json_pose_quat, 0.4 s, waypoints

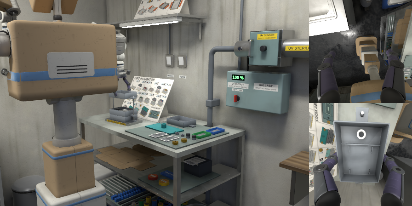R 372 -499 189, -15 -3 -99, -22 97 0, 103, tips 0 -60 146, 0 59 147. L 431 124 398, 1 0 -100, -1 -100 0, 126, tips 0 75 146, 0 -74 147. Base. Camera -1263 429 458, 80 -58 -18, -59 -81 -1
{"right": {"position": [0.372, -0.499, 0.189], "rotation": [0.075, 0.113, -0.991, 0.008], "gripper": 0.103, "thumb": [0.000, -0.060, 0.146], "index": [0.000, 0.059, 0.147]}, "left": {"position": [0.431, 0.124, 0.398], "rotation": [0.002, 1.000, -0.005, 0.003], "gripper": 0.126, "thumb": [0.000, 0.075, 0.146], "index": [0.000, -0.074, 0.147]}, "base": [0.000, 0.000, 0.000]}

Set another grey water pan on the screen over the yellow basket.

{"right": {"position": [0.372, -0.499, 0.182], "rotation": [0.072, 0.110, -0.991, 0.010], "gripper": 0.088, "thumb": [0.000, -0.025, 0.144], "index": [0.000, 0.007, 0.140]}, "left": {"rotation": [0.003, 1.000, -0.005, 0.006]}}
